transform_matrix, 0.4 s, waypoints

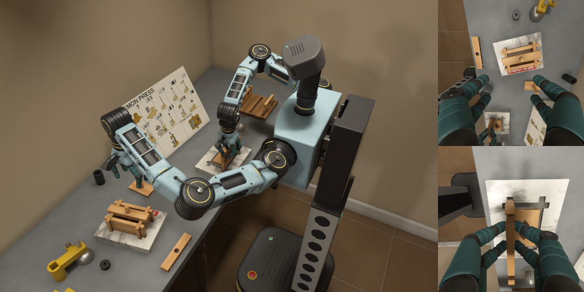R 333 10 92, 1 -6 -100, 100 -3 2, 5, tips 19 -12 130, 19 10 130, -19 10 131, -19 -12 130. L 462 431 282, 0 0 -100, 100 -1 0, 70, tips 19 43 131, 19 -43 131, -19 -43 131, -19 43 131. Base. Camera -170 977 1113, 37 -65 -67, -88 -48 -1
right matrix: 0.035 0.999 0.014 0.333 0.997 -0.034 -0.062 0.010 -0.062 0.016 -0.998 0.092; gripper: 0.005; thumb: 0.019 -0.012 0.130; index: 0.019 0.010 0.130; middle: -0.019 0.010 0.131; ring: -0.019 -0.012 0.130
left matrix: 0.011 1.000 -0.002 0.462 1.000 -0.011 -0.005 0.431 -0.005 -0.002 -1.000 0.282; gripper: 0.070; thumb: 0.019 0.043 0.131; index: 0.019 -0.043 0.131; middle: -0.019 -0.043 0.131; ring: -0.019 0.043 0.131
base: 0.000 0.000 0.000

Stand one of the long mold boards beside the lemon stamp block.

right matrix: 0.035 0.999 0.015 0.333 0.998 -0.034 -0.062 0.011 -0.061 0.017 -0.998 0.082; gripper: 0.000; thumb: 0.019 0.007 0.121; index: 0.019 -0.020 0.110; middle: -0.019 -0.021 0.110; ring: -0.019 0.019 0.110
left matrix: 0.011 1.000 -0.002 0.462 1.000 -0.011 -0.003 0.432 -0.003 -0.002 -1.000 0.282; gripper: 0.069
